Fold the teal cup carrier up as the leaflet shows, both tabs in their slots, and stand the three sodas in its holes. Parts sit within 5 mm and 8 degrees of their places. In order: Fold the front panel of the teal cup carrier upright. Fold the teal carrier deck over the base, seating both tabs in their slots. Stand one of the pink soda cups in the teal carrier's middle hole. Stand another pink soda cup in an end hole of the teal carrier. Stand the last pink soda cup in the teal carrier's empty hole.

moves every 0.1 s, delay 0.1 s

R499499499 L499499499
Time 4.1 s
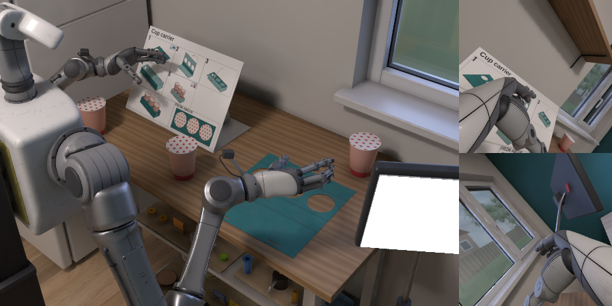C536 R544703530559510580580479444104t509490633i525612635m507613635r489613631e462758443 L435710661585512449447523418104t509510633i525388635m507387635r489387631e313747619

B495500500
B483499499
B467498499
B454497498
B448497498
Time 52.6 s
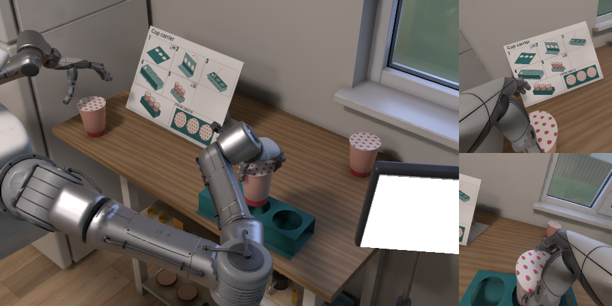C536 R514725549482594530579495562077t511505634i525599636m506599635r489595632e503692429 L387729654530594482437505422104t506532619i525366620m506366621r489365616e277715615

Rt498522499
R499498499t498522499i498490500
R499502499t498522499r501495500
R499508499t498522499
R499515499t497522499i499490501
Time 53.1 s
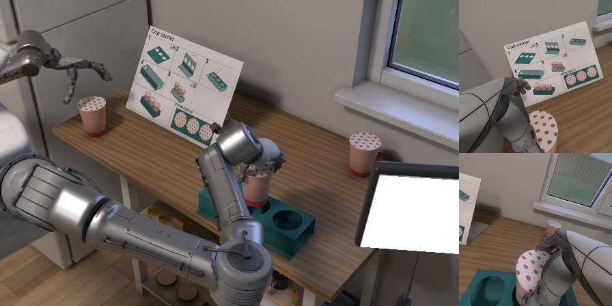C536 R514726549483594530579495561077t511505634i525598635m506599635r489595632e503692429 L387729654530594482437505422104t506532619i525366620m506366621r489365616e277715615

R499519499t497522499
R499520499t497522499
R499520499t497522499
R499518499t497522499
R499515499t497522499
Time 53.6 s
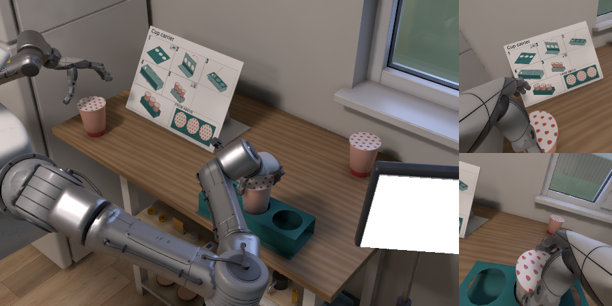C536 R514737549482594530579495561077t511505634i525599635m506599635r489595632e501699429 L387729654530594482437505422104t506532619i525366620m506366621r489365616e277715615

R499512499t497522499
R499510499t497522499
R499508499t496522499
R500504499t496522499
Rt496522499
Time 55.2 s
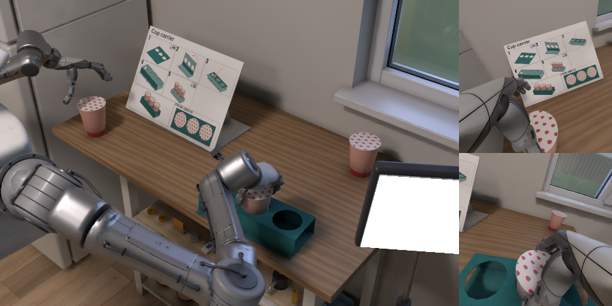C536 R514744550483594530579495561082t511502633i525601635m506601635r489597632e499704429 L387729654530594482437505422104t506532619i525366620m506366621r489365616e277715615

Rt498489500i500510500m500509500r500512500
Rt498489499m500510499r500513500
Rt499492498i500506498m500509498r500510498
Rt500497499m500505499
Rr500503499
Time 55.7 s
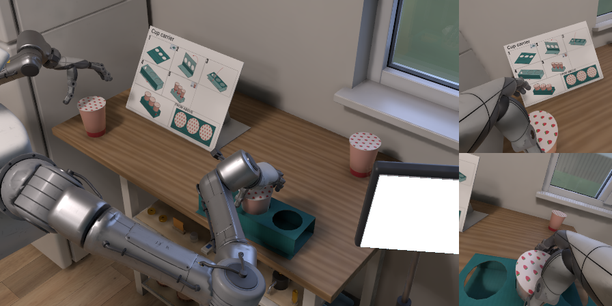C536 R514744550483594530579495561104t509488632i525612635m507614634r489614631e499704429 L387729654530594482437505422104t506532619i525366620m506366621r489365616e277715615

hold
Ri500504498
Ri500505498
Ri500505497
Ri500506497
Ri500505497
Ri500503498
Ri500502499
R500498499 L500501499t500499503i500502502m500502502r500502502
R500492499 L499510500t500495506i500505504m500505504r500505504
R499484499i500505498 L499520500t500495505i500505504m500505504r500505504
R499474499 L499523500t500495503i500505504m500506504r500505504
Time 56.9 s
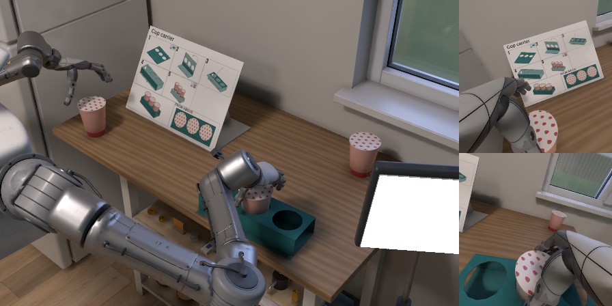C536 R514743549483594530579495561104t508488632i524611635m507615634r489616630e499704429 L387731655530594482437505422104t506530623i525368622m506368623r489367618e277716614

R501467498i501504498e507477500 L499521500i500505504m500505504r500505504
R508466493 L499521499i500505504m500505504r500505504
R515469488 L499519499i500505503m500505503r500505504
R522475482 L500512499t500499500i500505504m500505504r500505504
R527480479 Lt500497500i500505503m500505503r500506504
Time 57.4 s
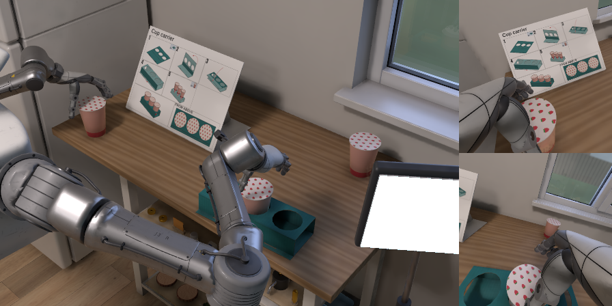C536 R518726546483594530579495561104t508488632i525610636m507615634r489616630e502689425 L386744655530594482437505422104t507525626i525377628m506377629r489376625e277723609

R529482477 Lt501496501i500505503m500505503r500506504
R528482478 Lt501496501i500507504m500506503r500507503
R522486482 L499499499t501496502m500505503r500507503
R516489487 Lt501495502i500506503m500505502r500506502
R508494493500500500500 Lt501495503i500506502m500505501r499505501
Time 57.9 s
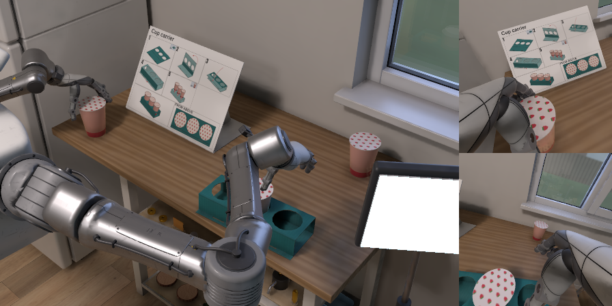C536 R531718537483594530579495562104t508488632i525610636m507615634r489616630e500680418 L387744655530594482437505422104t508519628i525384634m506385634r489385630e277723609

Lt500495503i500506501m500505501r499505500
R500499499 Lt500496503i501500500m500504500r500505500
Lt501495502i500497499m500505500r500505500
Lt501494502m500505500r500505500
Lt501495501m500505500r500505500
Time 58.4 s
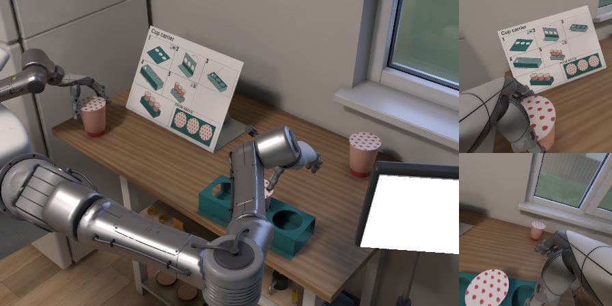C536 R534717535482594530579495562104t508488632i525610636m507615634r489616630e499678417 L387744655530594482437505422104t509511633i525387635m506393635r489395631e277723609

Lt501494501i500499500m500505500r500505500
R499500500 Lt501493501m500505500r500505500
Lt501494500m500505500r500505500
Lt501495500m501500500r500505500
Lt501496500m500499500r500505500
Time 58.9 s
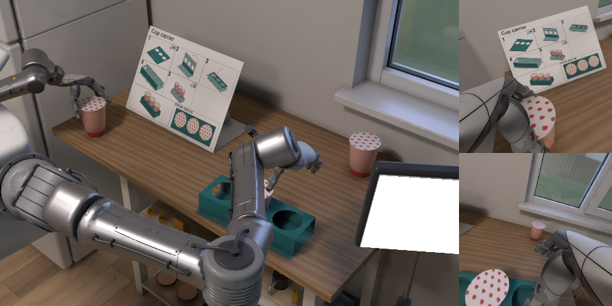C536 R534717535482594530579495561104t508488632i525610636m507615634r489616630e499678417 L387744655530594482437505422093t510502634i525386634m506399635r489402631e277723609

Lt501495500m500499500r500505500
Lt501495500r501500500
Lt500499500i500502501m500501500r500494500
Lt500492501i500507502m500503500
Lt500484500i500511503m500506500
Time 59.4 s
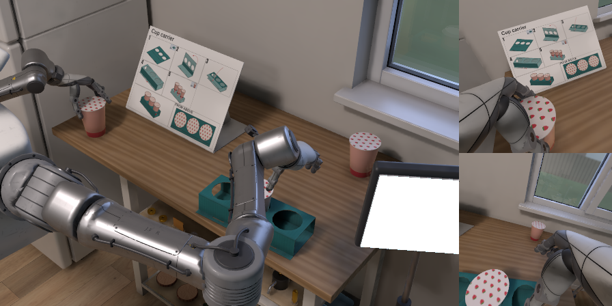C536 R533717535482594530579495562104t508488632i525610636m507615634r489616630e499678417 L386744655530594482437505422087t511496634i525387635m506398635r489401631e277723609

Lt501478500i499512503m500507500
Lt500480500m500507500r500501500
Lt501479499i499512503m500510500r500503500
Lt500479498
L500496500t500479498r500503500
L499489499t501479498m500509499
L505481497t501478499r500500501
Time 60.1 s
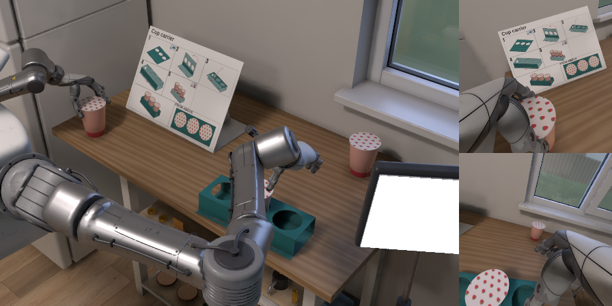C536 R534717535482594530579495561104t508488632i525610636m507615634r489616630e499678418 L387744655530594482437505422082t511494634i526391636m506400636r489402631e277723609

L517474492t501478499i498511502r500498500
L530473487t501478499r500499500
L540477484t501477499m501507499r500502500
L546482481500499500500t501477499i499507501m501508499
L548483480t501477499r500501500
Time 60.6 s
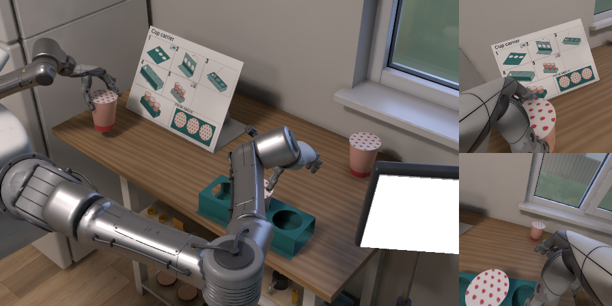C536 R534717535483594530579495561104t508488632i525610636m507615634r489616630e499678418 L403732648530594482438505422082t511495634i525394637m506400636r489403632e292722620

L547483479t501477499r500499500
L546484478t501476499
L545486477t501476499
L544488474500499500500t501476499
L544490471t501476499r500501500
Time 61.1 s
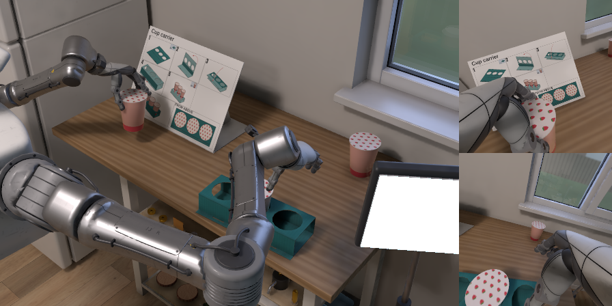C536 R534717535482594530579495561104t508488632i525610636m507615634r489616630e499678417 L426726638530594482439504421082t511495634i525393637m506400636r489402632e314724627

L543493469t501476499
L540495467t501476499i498506501
L539497465500499499500t501476499r500499500
L539498465t501476499
L539498465t501476499
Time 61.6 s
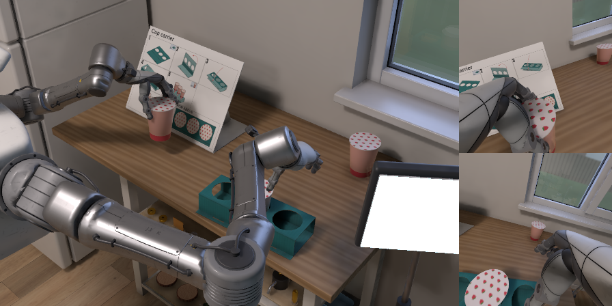C536 R534717535482594530579495561104t508488632i525610636m507615634r489616630e499678417 L449725621530594483440504420082t511495634i525393637m506400636r489403632e342726626

L538497464t501477499r500501500
L537497463t501477499
L536497462500499499500t501476499
L534498461t501476499r500499500e543496480
L531498459501499500500t501476499e540495480
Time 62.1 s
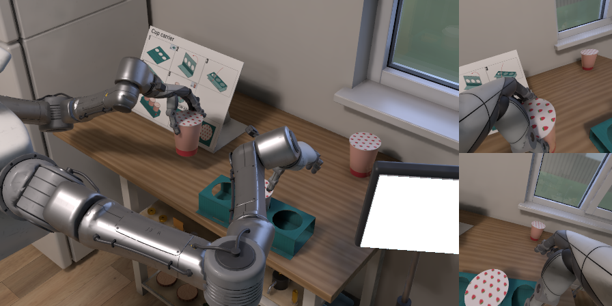C536 R534717535482594530579495561104t508488632i525610636m507615634r489616630e499678417 L470724602530594483441505419082t511495634i525393637m506400636r489403632e367727618

L528498457t501476499e539495477
L527497455t501476499r500501500e537496475
L526497454499499499500t501476499e535493475
L525497454t501476499e533481484
L525497454t501477499i498505501m501508500r500499500e533468493
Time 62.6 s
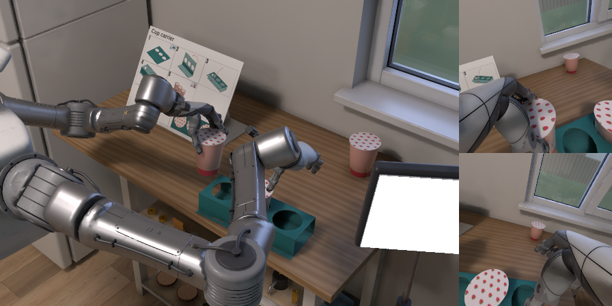C536 R534717535482594530579495561104t508488632i525610636m507615634r489616630e499678417 L486725578530594484442504419082t511495634i525393637m506400636r489403632e388724606

L521497460t501476499e529465496
L516497469500500500500t501476499e523470496
L509497481t500476499r500501500e515480496
L502498493t500476498e506491499
L498497499t500476498e502497500
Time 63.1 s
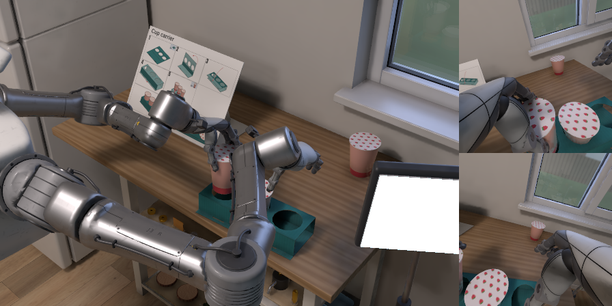C536 R534717535482594530579495561104t508488632i525610636m507615634r489616630e499678417 L496725562530594484443505418082t511494634i525393636m506400636r489402632e401710602

Lt500476499e501499500
Lt500477499
Lt500477499
Lt500476498
L497498501t500476498
Lt500476498
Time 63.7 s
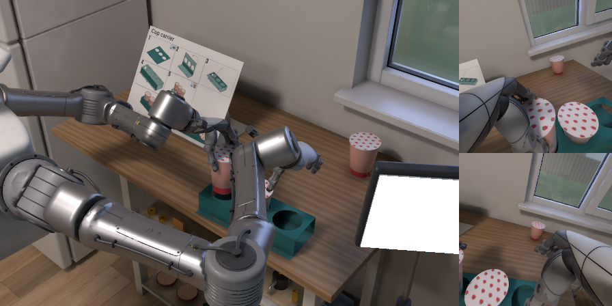C536 R534717535482594530579495562104t508488632i525610636m507615634r489616630e499678417 L496725562530594484442505418082t511494634i525393636m506400636r489403632e401709602

L498497501t500477499
Lt500477499
Lt500477499
L498498500t500476499
L499502500t500476498e500498501
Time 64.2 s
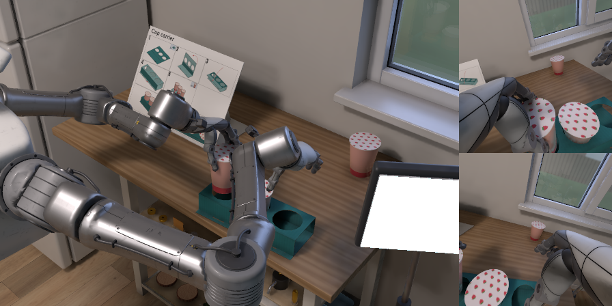C536 R534717535482594530579495561104t508488632i525610636m507615634r489616630e499678417 L496724562530594484442505418082t511494634i525393636m506400636r489403632e401709603

L500508500t500476498i499505501e500495503
L500513500t500477499e499494505
L500518500t499477499e498500503
L499520500t499477499e497506500
L498520500t499477498m502509499e496509498
